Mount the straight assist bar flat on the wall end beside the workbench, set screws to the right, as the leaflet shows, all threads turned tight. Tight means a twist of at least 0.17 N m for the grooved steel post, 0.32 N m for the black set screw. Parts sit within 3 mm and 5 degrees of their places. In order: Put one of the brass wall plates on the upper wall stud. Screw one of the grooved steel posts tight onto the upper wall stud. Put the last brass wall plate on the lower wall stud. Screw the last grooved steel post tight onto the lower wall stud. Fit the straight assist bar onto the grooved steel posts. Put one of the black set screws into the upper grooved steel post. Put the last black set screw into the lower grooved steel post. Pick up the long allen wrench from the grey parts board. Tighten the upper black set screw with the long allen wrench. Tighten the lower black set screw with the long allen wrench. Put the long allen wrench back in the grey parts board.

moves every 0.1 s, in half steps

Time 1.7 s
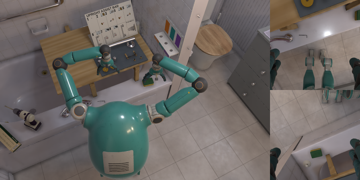C558 R547831481500600499400500495126t500425646i512574647m488574647e606776436 L464829497500600500600500505126t500575645i512426647m488426647e393784478

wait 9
Rt500501500i500499500m500499500 L498500499
Rt500509500i500491500m500491500 L484500497501500503500
Rt500512500i500488500m500488500 L465500496
Rt500511500i500489500m500489500 L442502493502498505500
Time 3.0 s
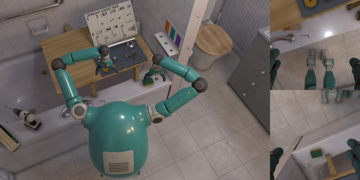C558 R547831481500600499400500495116t500433646i512566647m488566647e606776436 L460829497499600501600501505126t500575645i512426647m488426647e390784476

Rt500508499i500490499m500490499 L423504492504498506500
Rt500507500i500489500m500489500 L402506485503498508500
Rt500506500i500489500m500489500 L387510479501498507500e416508437
Rt500506500i500488500m500488500 L383514475
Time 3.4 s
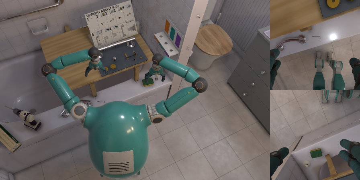C558 R547831481500600499400500495094t500442646i512553647m488553647e606776436 L440831494494600503600506507126t500575645i512426647m488426647e374786466

Rt500507500i500489497m500489497 L386518472
Rt500508500i500489493m500489493 L399516473499500497500
Rt500508500i500488487m500488487 L412510476497500497500
Rt500508497i500495493m500495493 L426504480495502496500
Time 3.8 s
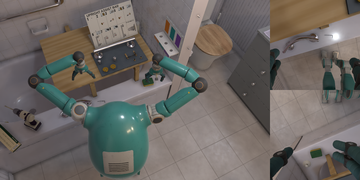C558 R546831481500600499400500495071t500450646i512538640m488538640e606776436 L418834488496600502600504507126t500575645i512426647m488426647e358790448

Rt500509494i500496493m500496493 L440500483496502494500
Rt500509491i500498496m500498496 L455498488498502495500
Rt500509490 L468496493499502497500
Rt500504494i500499498m500499498 L484498497499500497500
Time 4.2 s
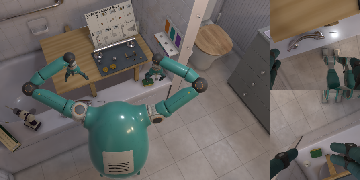C558 R546831481500600499400500495056t500461639i512534634m488534634e606776436 L408834485499600501600501505126t500575645i512426647m488426647e352792437

Rt500503495
Rt500502497 L500500500
Rt500503502i500497499m500497499
Rt500499501i500500499m500500499 B501500500
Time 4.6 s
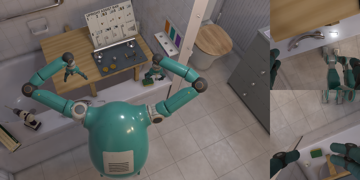C558 R547831481500600499400500495051t500465632i512533632m488533632e606776436 L407834485500600500600500506126t500575645i512426647m488426647e352792436

Rt500500498 B510502500
Ri500501500m500501500 B524504501
B537507501
B542507501
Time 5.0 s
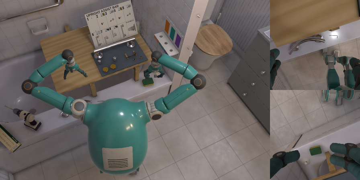C558 R545830487500600500400500495050t500466631i512533632m488533632e604776445 L405833491500600501600500506126t500575645i512426647m488426647e350792445

B535506500
B519503500
hold
hold
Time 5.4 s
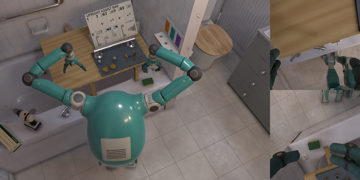C558 R542831501500600499400500495050t500466631i512533632m488533632e601776456 L402834504500600500600500506126t500575645i512426647m488426647e348792455

hold
hold
hold
hold
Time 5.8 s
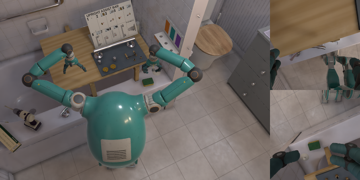C558 R542831500500600499400500495050t500466631i512533632m488533632e602776455 L402834503500600500600500506126t500575645i512426647m488426647e348792454

hold
hold
hold
hold
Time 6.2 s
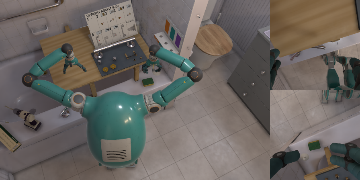C558 R542831500500600499400500495050t500466631i512533632m488533632e601776455 L402834503500600500600500506126t500575645i512426647m488426647e348792454

R500502504504500502500
R499504513507498503500
R500506522509498504500
R500508530514496504500
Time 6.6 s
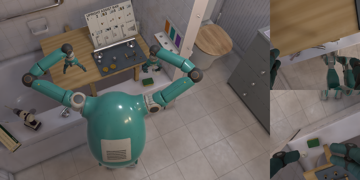C558 R542831502499600503400499494050t500466631i512533632m488533632e602777455 L402834503500600500600500506126t500575645i512426647m488426647e348792454

R499510539519494506500e507506494
R498510547525492508500e509510493
R497506553529492508500e513516495
R497506559531490509500e514520497
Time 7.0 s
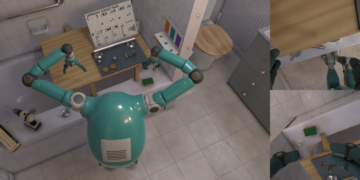C558 R541833512493598520401495488050t500466631i512533632m488533632e604779454 L402834503500600500600500506126t500575645i512426647m488426647e348792454

R493504564536486508500e517522496
R491498568540482508500e517524496
R487494568544478510500e517526496
R483488567546476509500e519530497
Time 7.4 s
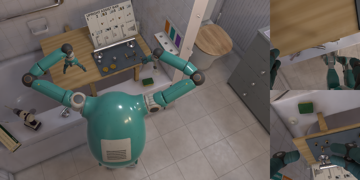C558 R539833528482587545404494474050t500466631i512533632m488533632e607784453 L402834503500600500600500506126t500575645i512426647m488426647e348792454

R477482564549472508500e518534499
R469478559552468506500e517536501
R460470548554462505500e519540501
R450464536557458504500
